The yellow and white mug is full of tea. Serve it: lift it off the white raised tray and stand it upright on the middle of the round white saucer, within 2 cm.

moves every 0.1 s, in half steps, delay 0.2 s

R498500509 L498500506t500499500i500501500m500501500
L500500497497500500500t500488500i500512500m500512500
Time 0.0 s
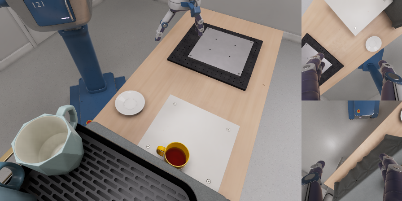C556 R377598293500600500597500526126t500425646i512574647m488574647e355530376 L524592381500600502403501475126t500575645i512426647m488426647e501521463

L500506474493500499500i500512500m500512500
L497514446490502500500t500489500i500511500m500511500
L495520421486504499500t500493499i500504499m500504499
L493526404483506496500t500495500i500504500m500504500
L493528401480506496500t500500501
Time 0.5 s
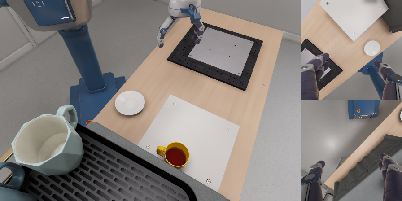C556 R377597293500600499597500526126t500425646i512574647m488574647e355530376 L524595370501600496403500477104t500561646i512440647m488440647e497519453

L494530402477506497500t500491502i500513501m500513501
L496532404477506497500t500499500i500501500m500501500
L495534405477506497500t500488501i500510501m500510501
L496538404477506497500t500503498i500496499m500496499
L496542404477506497500i500496499m500496499
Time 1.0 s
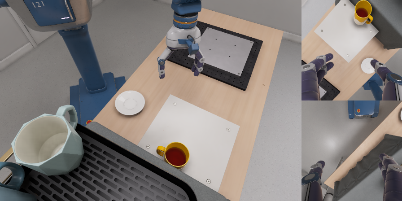C556 R377597293500600499597500526126t500425646i512574647m488574647e355530376 L523603345503598480402499482092t500556647i512447647m488447647e491521436

L495546405477506497500
L495548411478506498500
L495552411478506498500t500501500
L495554418480506496500
L494554431480506496500
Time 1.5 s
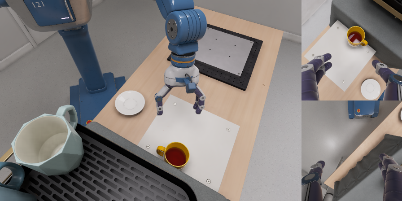C556 R377597293500600499597500526126t500425646i512574647m488574647e355530376 L522615317504593463401499488097t500558645i512443646m488443646e487532416

L495546449484504497500
L494536469488502498500
L496520489493502499500
hold
hold
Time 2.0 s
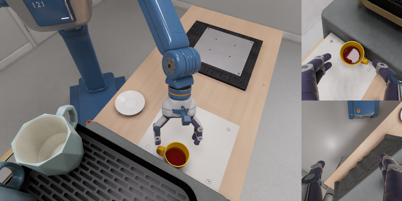C556 R377598293500600499597500526126t500425646i512574647m488574647e355530376 L521628301503588452400500493098t500558645i512443646m488443646e485547403

hold
hold
hold
hold
L496502515500498500500
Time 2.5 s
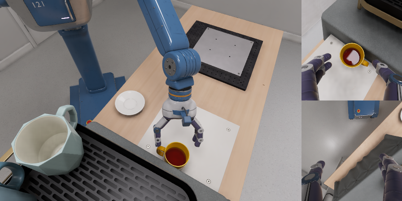C556 R377598293500600500597500526126t500425646i512574647m488574647e355530376 L521627300504587451400500493098t500558645i512443646m488443646e485548403

hold
hold
hold
L497506510t500498500i500502500m500502500
L495518506t500496501i500503501m500503501
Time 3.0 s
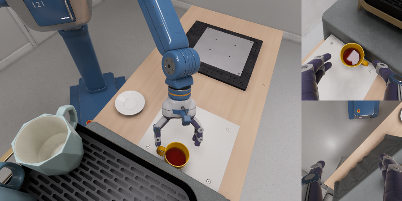C556 R377598293500600500597500526126t500425646i512574647m488574647e355530376 L521627300504587450400500492098t500558645i512443646m488443646e485547403

L493532502502498501500t500491501i500507501m500507501
L494544501503498503500t500497500i500503500m500503500
L494548501t500493500i500506500m500506500
L492548504504500501500t500501500i500501500m500501500
L490544510t500492500i500508500m500508500
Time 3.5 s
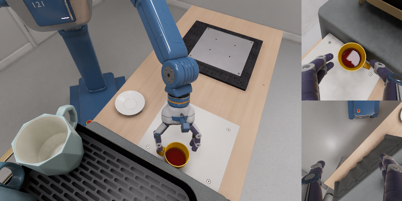C556 R377597293500600499597500526126t500425646i512574647m488574647e355530376 L521633298504587451400500492087t500552646i512448647m488448647e485552401

L490540515503500503500t500501500i500502500m500502500
L489536520t500493500i500507500m500507500
L488532521t500504500i500496500m500496500
L487530523i500496500
L487524525506500502500t500505499
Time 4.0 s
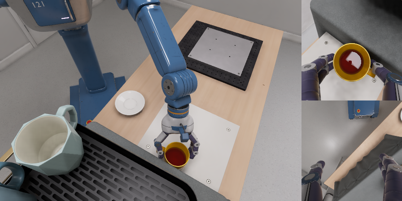C556 R377597293500600500597500526126t500425646i512574647m488574647e355530376 L521640295504587451400500492076t500547646i512454647m488454647e485560397

Lt500502499
hold
Lt500493500i500504500m500504500
hold
hold
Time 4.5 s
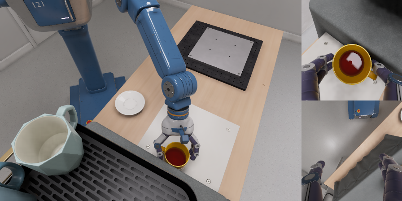C556 R377598293500600500597500526126t500425646i512574647m488574647e355530376 L521640294504587451400500492085t500552645i512450647m488450647e484562396

Lt500503500i500504500m500504500
Li500504500m500504500
Li500504500m500504500
L485524531i500505500m500499500
hold
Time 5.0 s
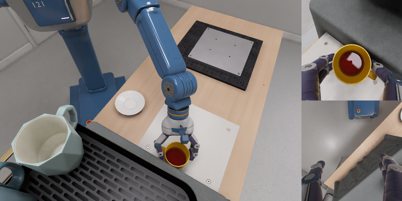C556 R377598293500600500597500526126t500425646i512574647m488574647e355530376 L522640294504587451400500492077t500550645i512456647m488455647e484562396

Lt500494500m500503500
Lt500482499i500511499m500513499
Lt500472496i500519497m500521497
Lt500471495i500522496m500521497
Lt500470494i500524495m500524496
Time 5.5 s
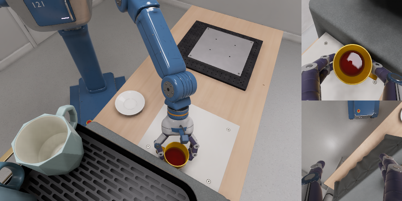C556 R377598293500600500597500526126t500425646i512574647m488574647e355530376 L521641294504587451400500492072t500546645i512458647m488457647e484562397

hold
hold
L491506534i500524496
L494488539503502503500
L492466548502506501500
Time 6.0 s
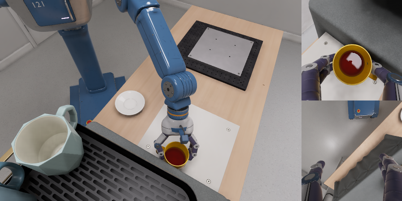C556 R377598293500600500597500526126t500425646i512574647m488574647e355530376 L521641294504587451400500492070t500545645i512459646m488458647e484562396

L488454560500512500500
L473464574500520500500
L458484587503526500500
L451494589503532500500
L453492583502532501500
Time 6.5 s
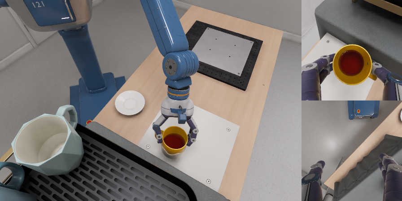C556 R377598293500600500597500526126t500425646i512574647m488574647e355530376 L518631306499586449400501503070t500545645i512459647m488458647e487546405

L453494580502530501500
L453494583502532501500
L453496583502532501500
L452496587500532500500
L453496586501532498500
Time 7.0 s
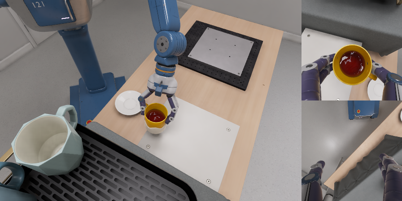C556 R377598293500600500597500526126t500425646i512574647m488574647e355530376 L504631327484586452405500533070t500545645i512459647m488458647e492532420

L455494587503532500500
L455494590504532501500
L454496591504532501500
L455498593503532500500
L457500591503532500500
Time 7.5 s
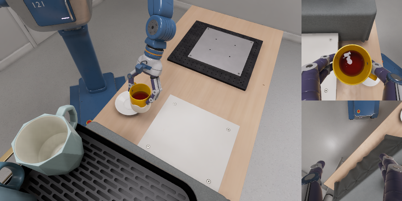C556 R377598293500600500597500526126t500425646i512574647m488574647e355530376 L490630348470586459419500559070t500545645i512459647m488458647e499526437

L460516586503532500500
L464536582503532500500
L474558567503532500500
L484574551503532500500
L494580536503530500500
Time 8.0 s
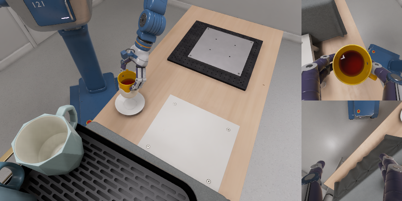C556 R377598293500600500597500526126t500425646i512574647m488574647e355530376 L477638368459586471443501582070t500545645i512459647m488458647e508532448

L499580523501526498500
L503570515501516498500
L505554512
L505538512
L504524511
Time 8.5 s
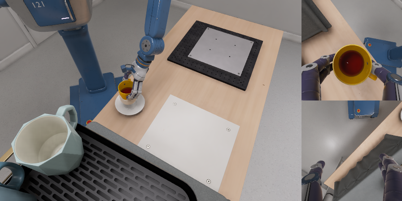C556 R377598293500600500597500526126t500425646i512574647m488574647e355530376 L475659372454587480459499591070t500545645i512459647m488458647e507539431

L504508511
L505498509
L505494509
hold
hold
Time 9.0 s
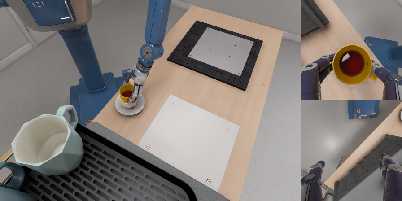C556 R377598293500600500597500526126t500425646i512574647m488574647e355530376 L475663372454587480459500591070t500545645i512459647m488458647e507542428

hold
hold
L504492508
hold
hold
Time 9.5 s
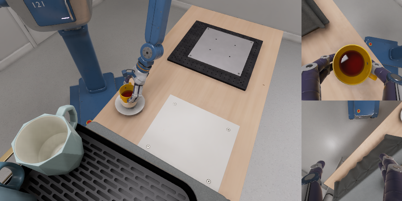C556 R377598293500600500597500526126t500425646i512574647m488574647e355530376 L475663372454587480459500591070t500545645i512459647m488458647e507542428

hold
L505498509
L505500509
L505502509
L505504509
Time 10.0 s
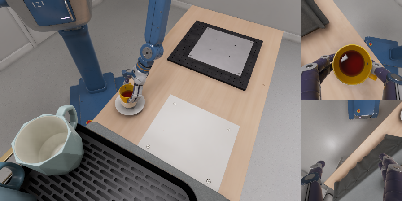C556 R377598293500600500597500526126t500425646i512574647m488574647e355530376 L475663372454587480459500591070t500545645i512459647m488458647e506541428

L504504511
L502504510
L504504508
L505504507
L505502507
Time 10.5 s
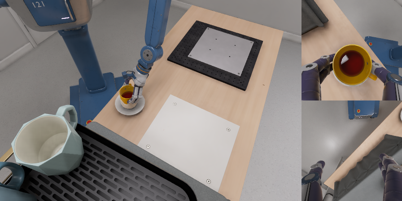C556 R377598293500600500597500526126t500425646i512574647m488574647e355530376 L475666372454587480459500591070t500545645i512459647m488458647e506543426

L504500508
L504500508
L504502508
L504502508
L504500508498498499500
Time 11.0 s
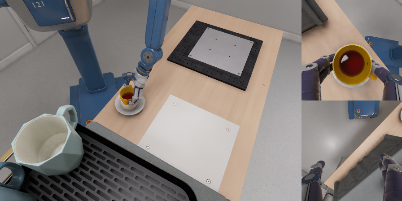C556 R377598293500600500597500526126t500425646i512574647m488574647e355530376 L475668372454587480459500591070t500545645i512459647m488458647e506544424

L504494508500500500500
hold
hold
hold
hold
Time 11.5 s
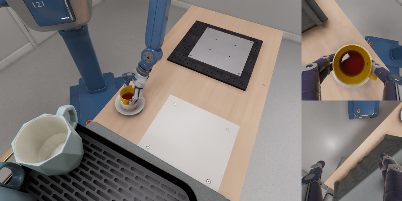C556 R377598293500600500597500526126t500425646i512574647m488574647e355530376 L475668372454586480459500591070t500545645i512459647m488458647e506544424

hold
L504496508t500485499i500512499m500512499
Lt500501500i500500501m500500501
Lt500502500i500498500m500498500
Lt500504500i500496500m500496500
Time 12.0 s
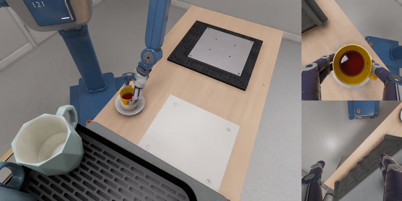C556 R377598293500600500597500526126t500425646i512574647m488574647e355530376 L475668372454586480459500591072t500546645i512458647m488457647e506544424

Lt500507500i500491499m500492499
Lt500507500i500491499
Lt500503500i500494500m500495500
Li500498500
Lt500499500
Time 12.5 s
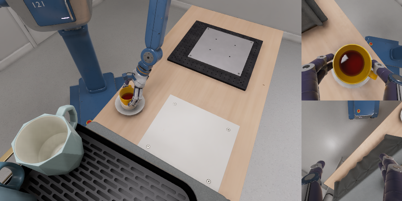C556 R377598293500600500597500526126t500425646i512574647m488574647e355530376 L475668372454586480459500591087t500554645i512449646m488449646e506544424

Lt500499500
L508490509t500508500i500491500m500491500
L511478512
L516460515i500493500m500493500
L522444521t500503500
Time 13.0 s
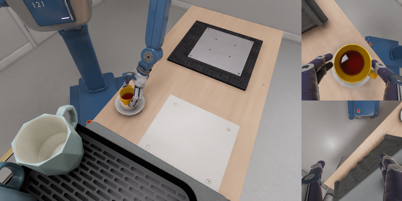C556 R377598293500600500597500526126t500425646i512574647m488574647e355530376 L475666372454586480459500591099t500559645i512442647m488442647e507543427

L527428524
L528418528
L528416528
L527424527
L521440528
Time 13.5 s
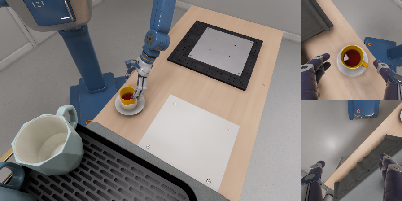C556 R377598293500600500597500526126t500425646i512574647m488574647e355530376 L480651374454586479459501591105t500562645i512440647m488440647e513540443

L515456525504500501500
L509474523
hold
L503494518
hold
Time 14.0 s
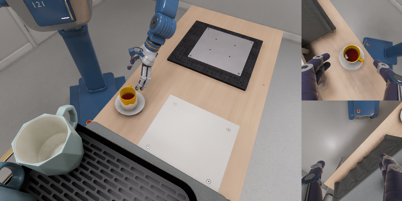C556 R377598293500600500597500526126t500425646i512574647m488574647e355530376 L484639376454587480459499591105t500562645i512440647m488440647e516541458

hold
hold
hold
hold
hold
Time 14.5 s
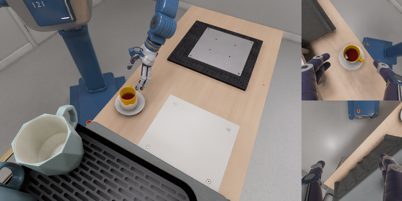C556 R377598293500600500597500526126t500425646i512574647m488574647e355530376 L484639375454587480459499591105t500562645i512440647m488440647e516541458

hold
hold
hold
hold
hold
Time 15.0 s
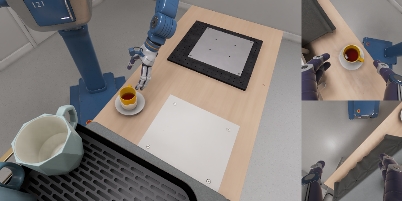C556 R377598293500600500597500526126t500425646i512574647m488574647e355530376 L484639375454587480459499591105t500562645i512440647m488440647e516541458

hold
hold
hold
hold
hold
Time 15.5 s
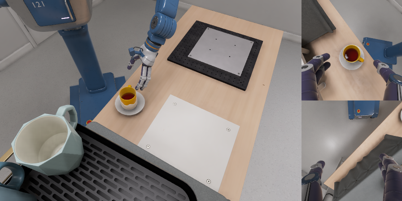C556 R377598293500600500597500526126t500425646i512574647m488574647e355530376 L484639375454587480459499591105t500562645i512440647m488440647e516541458

done
